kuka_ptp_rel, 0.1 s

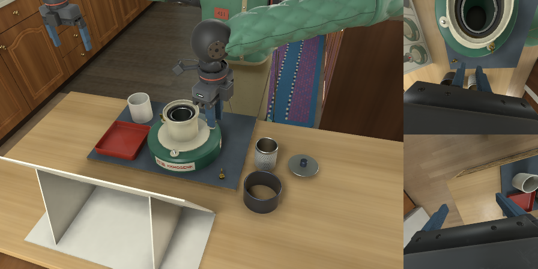R joints 124 66 -105 114 -72 99 -133, 653 -387 225, 0 0 -100, 0 100 0, 110. L joints 115 36 -108 97 -71 85 -46, 801 135 155, 1 0 -100, -97 23 -1, 24. Torso joints 515. Camera 1367 336 663, -67 -29 -68, -34 94 -6

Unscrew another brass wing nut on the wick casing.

L: PTP_REL {A1 -0.49, A2 0.19, A3 1.46, A4 0.43, A5 -0.09, A6 0.96, A7 -10.57}
